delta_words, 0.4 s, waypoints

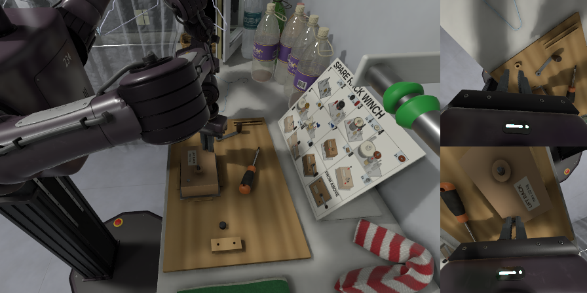R -37 546 526, 0 100 0, -93 0 37, 8. L -59 471 729, 0 100 0, 82 0 -58, 19. Base. Camera 626, 0 72 69, 100 0 0

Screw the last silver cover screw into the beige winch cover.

R up 1 away 1 cw 30 open 15 L right 0 tipaway 0 B500501500
